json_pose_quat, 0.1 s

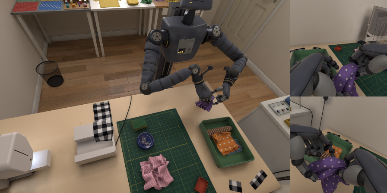R 495 9 941, 10 32 -94, 99 7 13, 0, tips 17 58 121, 15 72 125, 6 45 63, -10 43 56, -22 42 51. L 504 54 944, -1 -74 -67, -98 15 -15, 41, tips 15 -8 124, 15 -85 125, 6 -44 74, -10 -40 66, -21 -39 59. Base. Camera 874 -573 1677, -54 23 -81, 28 96 8
{"right": {"position": [0.495, 0.009, 0.941], "rotation": [0.070, -0.662, -0.730, -0.155], "gripper": 0.000, "thumb": [0.017, 0.058, 0.121], "index": [0.015, 0.072, 0.125], "middle": [0.006, 0.045, 0.063], "ring": [-0.010, 0.043, 0.056], "little": [-0.022, 0.042, 0.051]}, "left": {"position": [0.504, 0.054, 0.944], "rotation": [0.256, 0.574, -0.713, 0.312], "gripper": 0.041, "thumb": [0.015, -0.008, 0.124], "index": [0.015, -0.085, 0.125], "middle": [0.006, -0.044, 0.074], "ring": [-0.010, -0.040, 0.066], "little": [-0.021, -0.039, 0.059]}, "base": [0.000, 0.000, 0.000]}

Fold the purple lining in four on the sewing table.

{"right": {"thumb": [0.017, 0.067, 0.116], "index": [0.018, 0.056, 0.121], "little": [-0.021, 0.042, 0.051]}, "left": {"position": [0.502, 0.053, 0.939], "rotation": [0.284, 0.561, -0.704, 0.329], "gripper": 0.042, "ring": [-0.010, -0.041, 0.065], "little": [-0.022, -0.040, 0.059]}}
